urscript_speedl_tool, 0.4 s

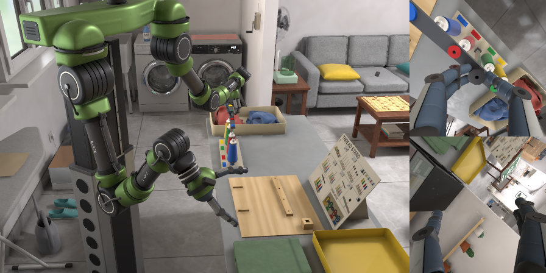R 86 640 909, 84 50 23, 18 -65 74, 126, tips 0 -75 146, 12 74 147, -12 74 147. L 143 863 2019, 0 100 -1, -63 1 78, 23, tips 0 21 145, 12 -19 146, -12 -20 146. Base. Camera 1932, 0 45 89, 100 0 0

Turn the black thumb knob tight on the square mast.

speedl(in_tool([0.000, 0.000, 0.000, 0.00, 0.00, 0.00]), a=5) # right
rq_move(0) # right
set_thumb([0.000, 0.000, 0.000]) # right
set_index([0.000, 0.000, 0.000]) # right
set_middle([0.000, 0.000, 0.000]) # right
speedl(in_tool([-0.004, 0.000, -0.001, 0.00, 0.01, 1.89]), a=5) # left
rq_move(239) # left
set_thumb([0.000, -0.009, -0.004]) # left
set_index([0.000, 0.009, -0.003]) # left
set_middle([0.000, 0.009, -0.003]) # left
set_base([0.000, 0.000, 0.000])
